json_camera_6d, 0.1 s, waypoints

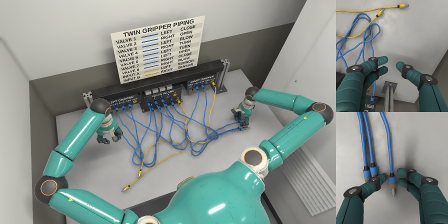R 405 49 1335, -2 58 81, -30 -78 55, 21, tips 0 -20 145, 12 18 147, -12 19 147. L -249 121 1043, -3 57 82, -85 42 -33, 15, tips 0 17 146, 12 -16 146, -12 -15 147. Base. Camera 1128, 2 -58 -82
{"right": {"position": [0.405, 0.049, 1.335], "rotation": [-0.953, 0.235, -0.191, -0.302, -0.778, 0.551], "gripper": 0.021, "thumb": [0.000, -0.020, 0.145], "index": [0.012, 0.018, 0.147], "middle": [-0.012, 0.019, 0.147]}, "left": {"position": [-0.249, 0.121, 1.043], "rotation": [0.533, 0.702, -0.472, -0.846, 0.423, -0.326], "gripper": 0.015, "thumb": [0.000, 0.017, 0.146], "index": [0.012, -0.016, 0.146], "middle": [-0.012, -0.015, 0.147]}, "base": [0.000, 0.000, 0.000]}

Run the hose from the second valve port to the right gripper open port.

{"right": {"position": [0.405, 0.053, 1.338], "rotation": [-0.948, 0.248, -0.201, -0.319, -0.774, 0.548], "gripper": 0.013, "thumb": [0.000, -0.015, 0.146], "index": [0.012, 0.013, 0.147], "middle": [-0.012, 0.013, 0.147]}, "left": {"position": [-0.250, 0.121, 1.043], "rotation": [0.539, 0.696, -0.474, -0.842, 0.430, -0.326], "gripper": 0.015, "thumb": [0.000, 0.017, 0.146], "index": [0.012, -0.017, 0.147], "middle": [-0.012, -0.016, 0.147]}, "base": [0.000, 0.000, 0.000]}
